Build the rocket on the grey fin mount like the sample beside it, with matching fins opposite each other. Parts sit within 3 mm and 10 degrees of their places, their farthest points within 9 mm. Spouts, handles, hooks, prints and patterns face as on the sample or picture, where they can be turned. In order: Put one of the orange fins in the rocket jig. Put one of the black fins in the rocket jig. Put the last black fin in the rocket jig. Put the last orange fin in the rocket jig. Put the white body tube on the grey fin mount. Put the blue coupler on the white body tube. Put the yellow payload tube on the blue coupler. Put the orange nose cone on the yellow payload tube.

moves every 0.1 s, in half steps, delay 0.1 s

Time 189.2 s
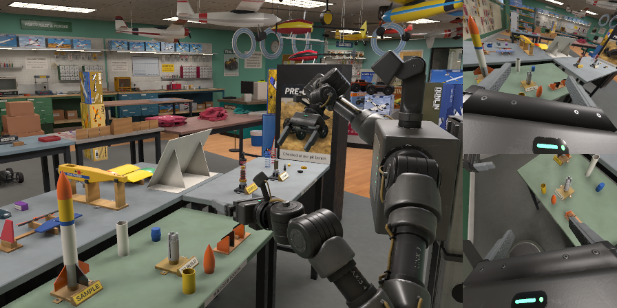C513 R552564571447573457437499577110e592520661 L503582488448507585586504552110e575617398

hold
R500496500 L500496500
R500488500e500488500 L500488500e500488500
R500478500e500478500 L500478500e502478501
R502468501e500466500 L502468501e502468501
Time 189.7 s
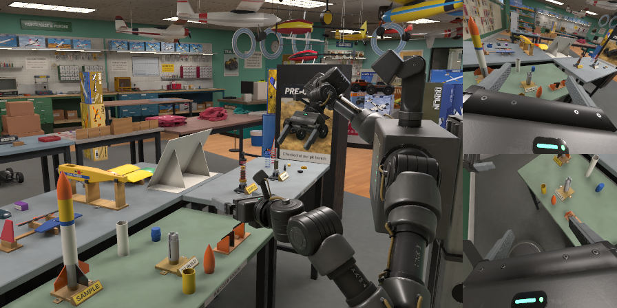C513 R552562571447573457437499577110e592519661 L503580488448507585586504552110e574616398

R502458501e500460500 L502458501e498460499
R500450500e503454499 L500448500e495452496
R500450500e503454499 L500450500e495452496
R500458500e500460500 L500458500e498458499
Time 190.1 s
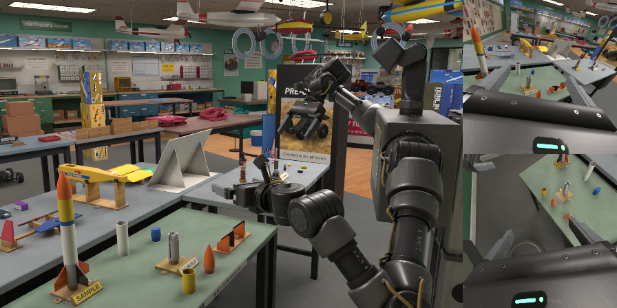C513 R552553571447573457437499577110e593511661 L503570488448507585586504552110e574607398

R500458500e500460500 L500460500e500460500
R500462500e500460500 L500460500e502462501
R500460500e500460500 L500460500e502460501
R500458500e500458500 L500458500e500458500
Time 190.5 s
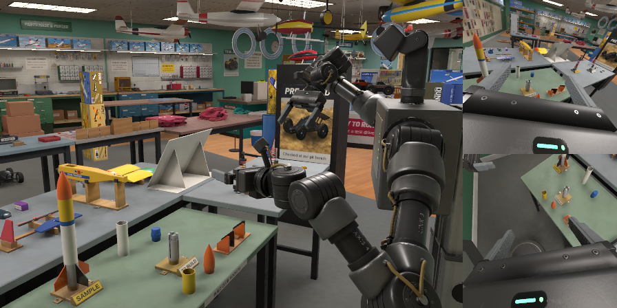C513 R552544571447573457437499577110e593502661 L503561488448507585586504552110e574598398

R500460500e500460500 L500460500e502460501
R502460501e500460500 L502460501e500460500
R502458501e500460500 L500458500e500458500
R500458500e500458500 L500456500e500458500
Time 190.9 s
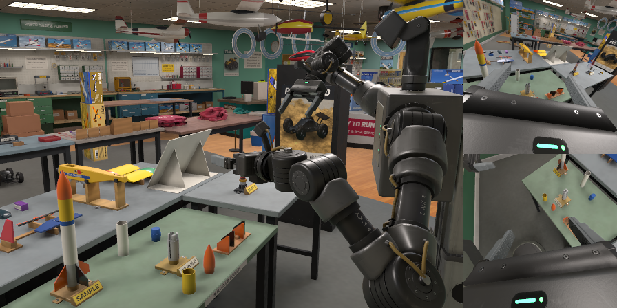C513 R552535571447573457437499577110e593493661 L503552488448507585586504552110e574589398

R500458500e500458500 L500458500e500458500
R500460500e500460500 L500460500e502460501
R500458500e500458500 L500460500e500460500
R500460500e500460500 L502460501e500460500
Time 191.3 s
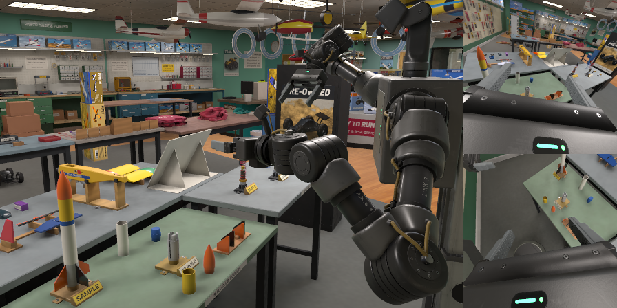C513 R552526571447573457437499577110e593484661 L503543488448507585586504552110e574580398

R500462500e500462500 L502462501e502462501
R500462500e500462500 L500462500e501462503
R500464500e497460501 L500462500e501462503
R500472500e496464501 L500470500e507468504
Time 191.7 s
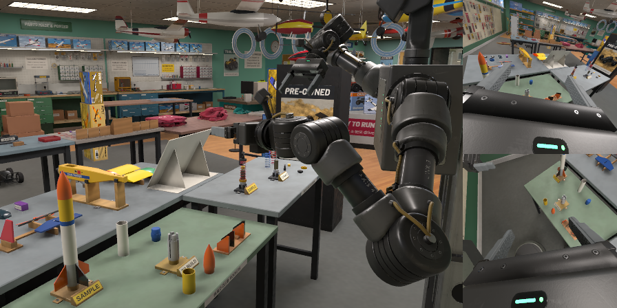C513 R552518571447573457437499577110e593476661 L503535488448507585586504552110e574572398

R502480501e496476501 L500482500e507478504
Re499492502 L500492500
hold
hold
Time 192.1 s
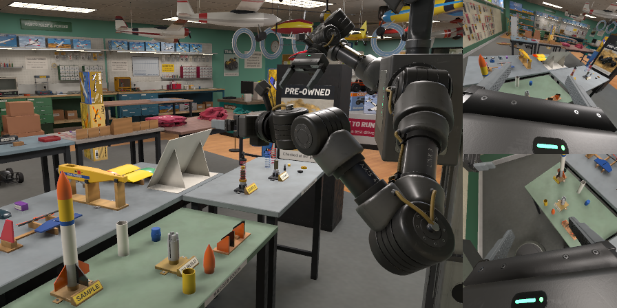C513 R552515571447573457437499577110e592470661 L503532488448507585586504552110e575567399

hold
hold
B500500501
B503500507
B508500519
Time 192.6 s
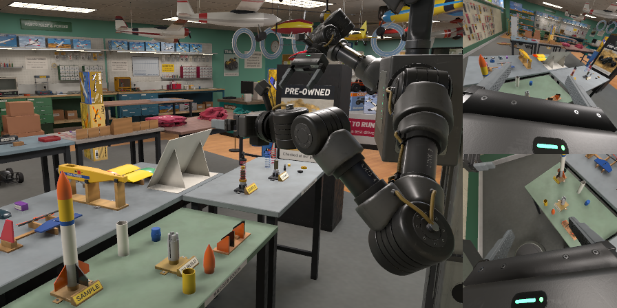C513 R552514571447573457437499577110e592471661 L503532487448507585585504552110e575567398

R496500499 B514500533
B518501545
L493504496 B523501555
L497502495 B527502564
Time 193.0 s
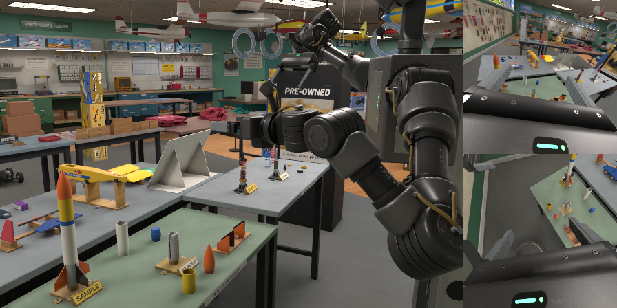C513 R541514563452573452429499570110e575470657 L502531474439507579579504561110e581567394

R499500497 L501500496 B529502569
R499500497 B530502573
B531502573
B531502573
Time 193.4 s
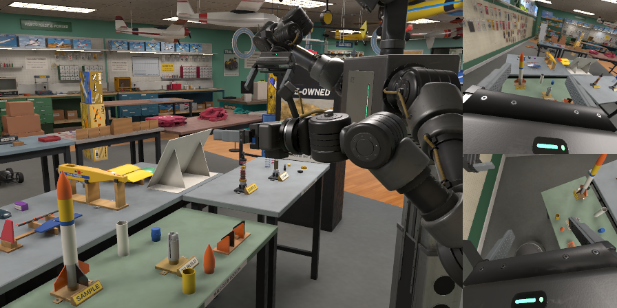C513 R523514543463573443415499553110e537470643 L504532448424507564565504576110e598567387

B530502571
B527502565
B523502556
B518501544
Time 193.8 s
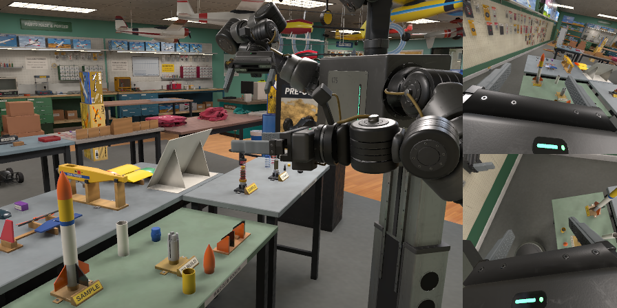C513 R510514520476573436406499535110e503470620 L510532423412507547548504588110e616567383

B513501531
L503496505 B508501520
R502498507 L500498506
hold
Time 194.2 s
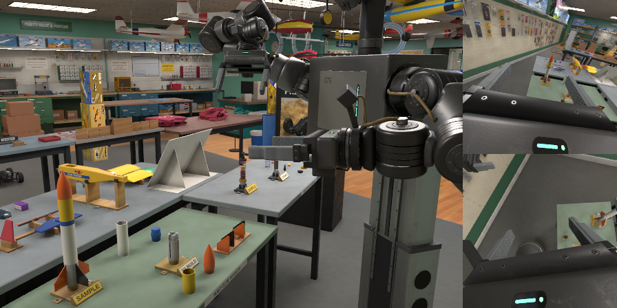C513 R506514510481573435404499527110e488470607 L514532413409507540540504591110e625567382

L501498504
hold
hold
hold
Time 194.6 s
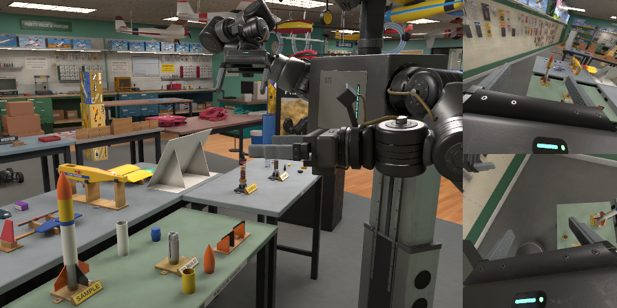C513 R506514511481573434404499527110e488471607 L514532414409507540540504591110e624567382

R500500500
hold
hold
hold
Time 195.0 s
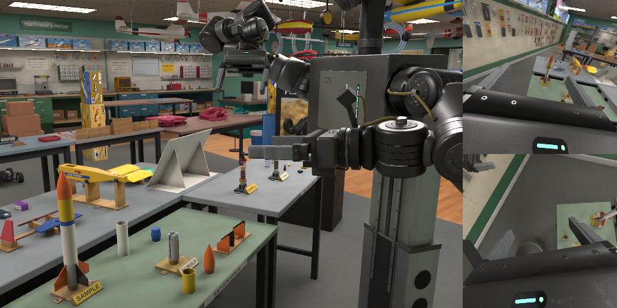C513 R506514511481573435404499527110e488470607 L514532414409507540540504591110e624567382

R498502499 B500500500
R489510502499506496500
R469528511498516489500
R445556526496530480500e491546533
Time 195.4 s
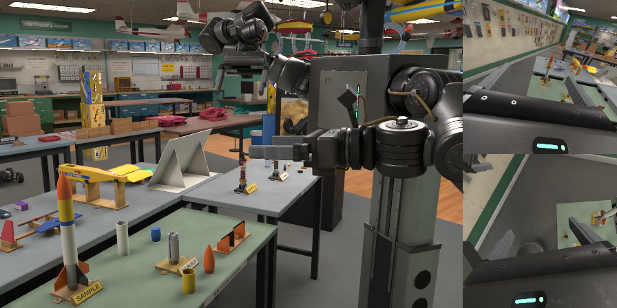C513 R505516511481573435405501530110e487471608 L514532414409507540540504591110e624567382

R422590543497546472500e492560550
R408626566498560463500e495580564
R407660593500572458500e503596577
R422688624504578457500e517604586
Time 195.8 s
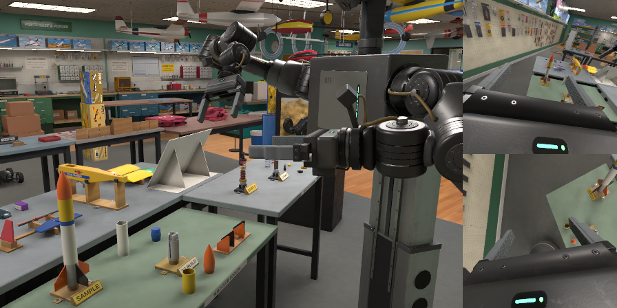C513 R488538522475577442425523562110e485485617 L514532414409507540540504591110e624567382

R450710654510584459500e531608591
R487720683515586461500e545602591
R526712703522584465500e560586592
R564696712527580469500e569572584
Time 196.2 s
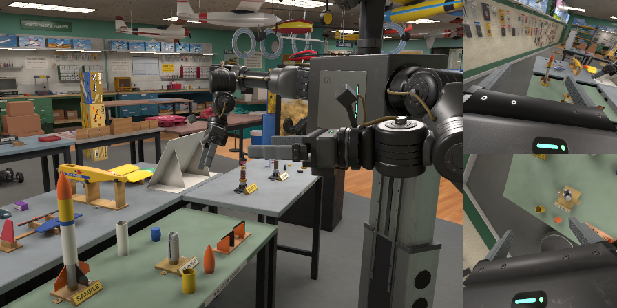C513 R479583556472590466483531594110e492507637 L514532414409507540540504591110e624567382

R593664705530570474500e573556571
R604622679528558480500e568536561
R600586648527546484500
R582556612521532488500
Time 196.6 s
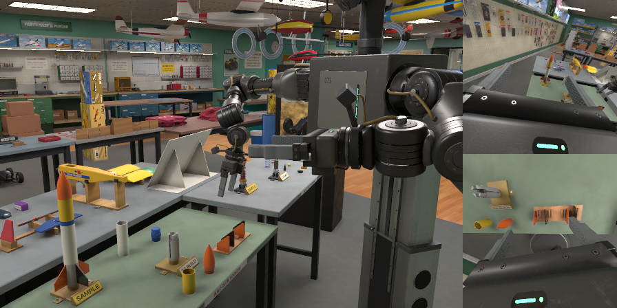C513 R498615597480598497534510594110e507520653 L514532414409507540540504591110e624567382

R552530566513518492500
R521512526508508496500
hold
hold
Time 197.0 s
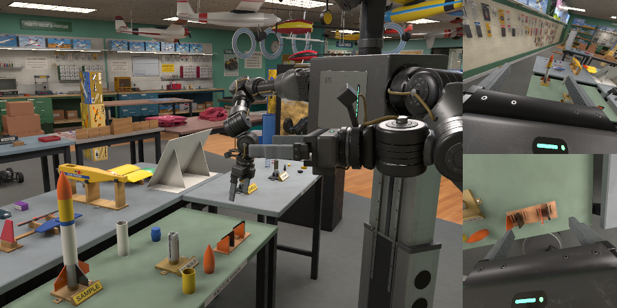C513 R508621609484598508545500589110e514522658 L515532414409507540540504591110e624567382

hold
R502520501500498500460
R501542503500500500460
R501564504500500500460
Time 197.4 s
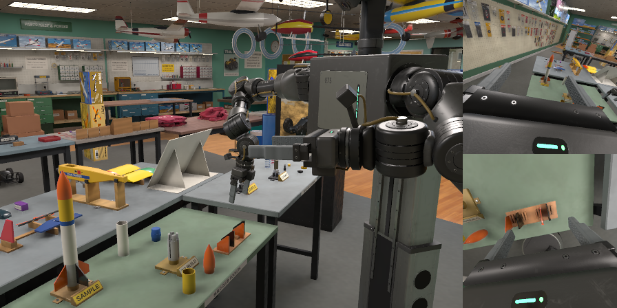C513 R508624609485598508545499589101e513523658 L515532414409507540540504591110e624567382

R501574503497500501460e498528493
R501566503497500501460
R501546503500500500460
R502526501500500500463
